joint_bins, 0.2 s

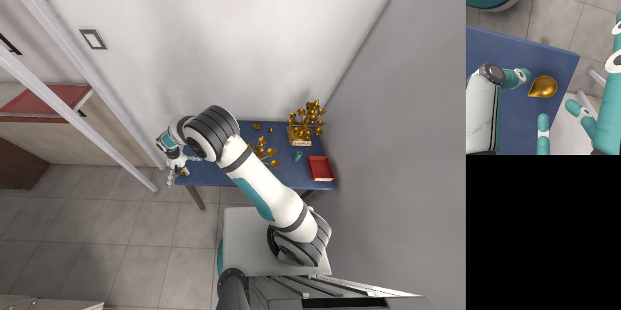R joints -51 49 88 1 43 3, 434 470 60, -1 1 -100, 68 74 0, 66, tips 0 -41 146, 113 -36 129, 24 33 146, -24 33 147, -112 -36 130. Torso joints 692. Base. Camera 12 189 845, 55 -1 -84, -1 -100 0

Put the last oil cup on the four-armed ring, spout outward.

127 134 126 127 124 128 93 128 130 128 128 128 128 128 126 128 129 126 128 128 128 128 128 128 128 128
